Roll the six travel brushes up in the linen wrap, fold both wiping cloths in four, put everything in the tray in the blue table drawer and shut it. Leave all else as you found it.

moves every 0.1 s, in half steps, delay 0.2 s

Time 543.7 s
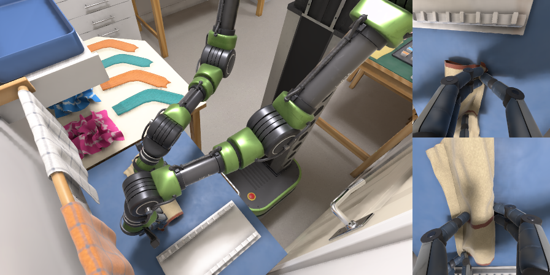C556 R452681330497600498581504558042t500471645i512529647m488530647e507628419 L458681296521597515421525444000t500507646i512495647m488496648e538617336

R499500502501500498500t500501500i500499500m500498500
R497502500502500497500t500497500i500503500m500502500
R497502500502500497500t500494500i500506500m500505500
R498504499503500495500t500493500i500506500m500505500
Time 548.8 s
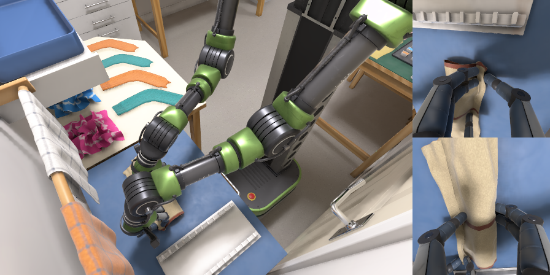C556 R452682330500600500581500558049t500466645i512531647m488532647e506627417 L458681296521597515421525444014t500517645i512485646m488486646e538617336

hold
L500496500
hold
L501494498
L501494498
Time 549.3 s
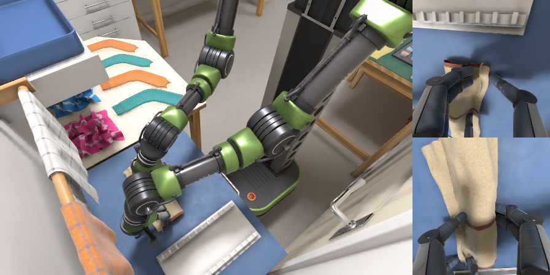C556 R452682330500600500581500558049t500466645i512531647m488532647e506627417 L458681296521597515421525444027t500523645i512479646m488479646e538617336

L500494497
L498494499
hold
hold
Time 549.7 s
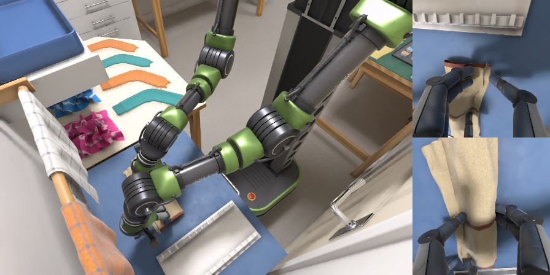C556 R452682330500600500581500558049t500466645i512531647m488532647e506627417 L458680296521597515421525444027t500523645i512479646m488478646e538617336

hold
L502492501
L503486500499500502500
L504476498498500503500
L507470497497500505500
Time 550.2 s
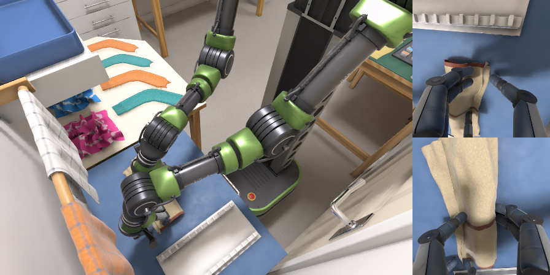C556 R452682330500600500581500558049t500466645i512531647m488532647e506627417 L457680295521597515421525444027t500523645i512479646m488478646e537616336

L511464498494500505500
L518464498493498507500
L524466500494498508500
L529468501494496508500
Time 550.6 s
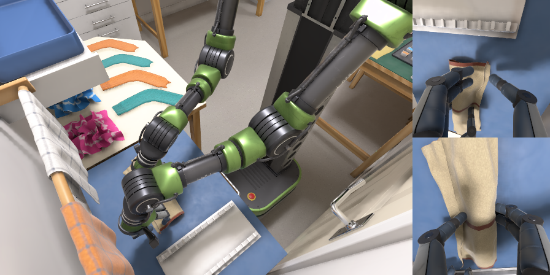C556 R452682330500600500581500558049t500466645i512531647m488532647e506627417 L458675295518598513421522443027t500523645i512479646m488478646e540618337

L529470501494496508500
L530470502494496508500
L532472503494496508500
L534474504493496507500
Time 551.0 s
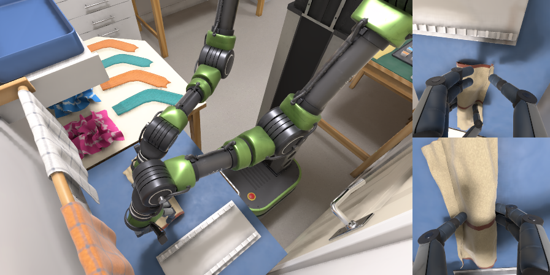C556 R452682330500600500581500558049t500466645i512531647m488532647e506627417 L463669294512599509421515441027t500523645i512479646m488478646e546622339

L535476506493496507500
L537478507495496507500
L539480508495496507500
L537482509497498505500
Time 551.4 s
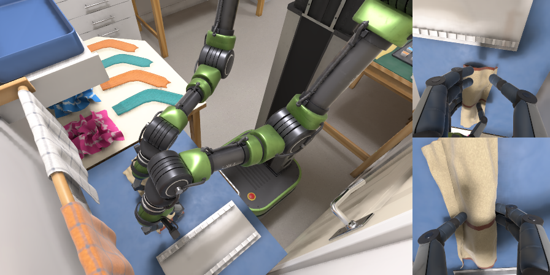C556 R452682330500600500581500558049t500466645i512531647m488532647e506627417 L468664295507600505422509438027t500523645i512479646m488478646e553626342

L538484512497498505500
L537486514497498505500
L537488514497496505500
L535490513
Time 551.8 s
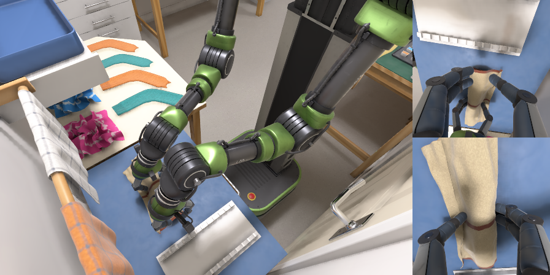C556 R452682330500600500581500558049t500466645i512531647m488532647e506627417 L475661296503600502423504437027t500523645i512479646m488478646e560629346

L527490510498498503500
L520492507
L511496505
hold
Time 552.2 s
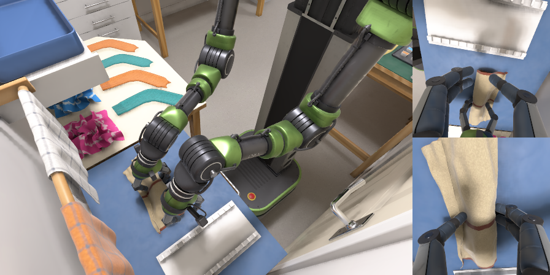C556 R452682330500600500581500558049t500466645i512531647m488532647e506627417 L481659298500600501424501435027t500523645i512479646m488478646e566631349

hold
hold
R500498503
R500496503
R500494503
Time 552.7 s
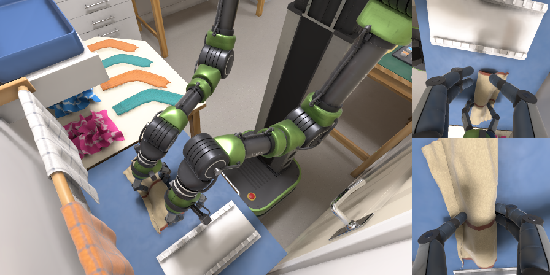C556 R452682330500600500581500558049t500466645i512531647m488532647e506627417 L482659299500600500424500435027t500523645i512479646m488478646e567631349

R502490501
R502490501
R502488501
R503488502
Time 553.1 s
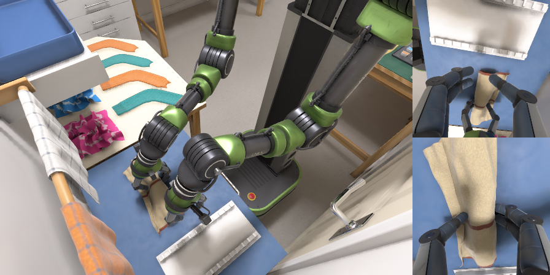C556 R451681330500600500581500558046t500468645i512530646m488531647e506627417 L482659299500600500424500435027t500523645i512479646m488478646e567631349

R503486502
R502486504t500502500i500498500m500498500
R502488504
R502488504t500502500i500498500m500498500
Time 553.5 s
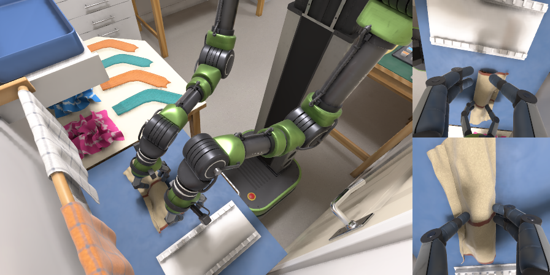C556 R452679330500600500581500558040t500471645i512527646m488528646e506627417 L482659298500600500424500435027t500523645i512479646m488478646e567631349

R503488502t500502501i500498501m500498501
R503488502t500503501i500497501m500496501
R505488503t500504500i500496500m500496500
R505488503t500505500i500495500m500495500
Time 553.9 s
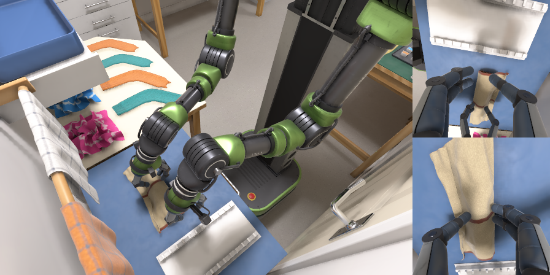C556 R452677330500600500581500558036t500473645i512526646m488526646e506627418 L482659299500600500424500435027t500523645i512479646m488478646e567631349

Rt500502500i500499500m500498500
Rt500503499i500498499m500497499
Rt500501500i500499500m500499500
Rt500502500i500498500m500498500
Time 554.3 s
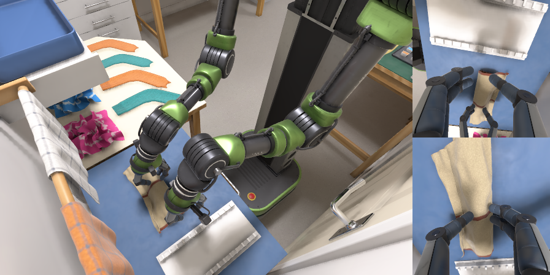C556 R453676331500600500581500558026t500479645i512521646m488521646e506627418 L482659299500600500424500435027t500523645i512479646m488478646e567631349

R500498500501500498500t500497500i500503500m500503500
R500496500502500497500t500488500i500511500m500511500
R500496500502500497500t500483500i500516500m500516500
Rt500485500i500514500m500514500
hold
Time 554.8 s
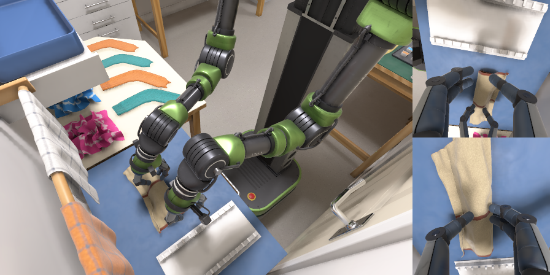C556 R453675331501600501581499558031t500476645i512524646m488524646e506627417 L482659299500600500424500435027t500523645i512479646m488478646e567631349

R500500503
R500502503t500499500
R502504501
R502508501
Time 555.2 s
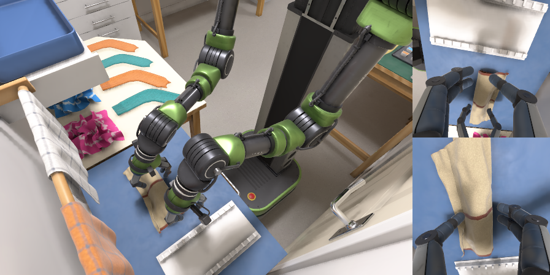C556 R452675330502600502581498558059t500461645i512537646m488537646e505627417 L482659298500600500424500435027t500523645i512479646m488478646e567631349

R502510501
R500514503
R500516503
R502518501
